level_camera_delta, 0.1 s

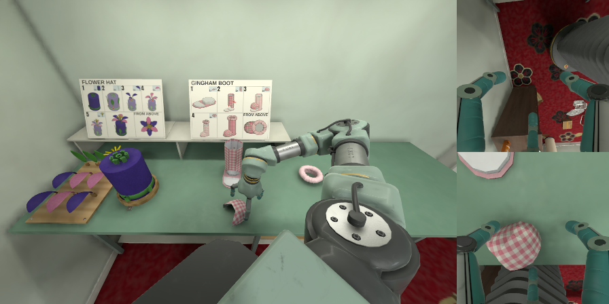R 76 582 357, -6 100 -3, 82 3 -57, 118, tips 0 -67 146, 58 34 146, -58 33 147. L -482 340 -67, 0 100 0, 91 0 42, 100, tips 0 58 147, 50 -29 147, -50 -29 146. Base. Head -40 40. Camera 631, 0 64 76, 100 0 0

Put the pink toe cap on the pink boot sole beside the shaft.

R500520500500500500501t500500500i500500500m500500499 L500500500500500500499t500500500i500500500m500500501 B500500500
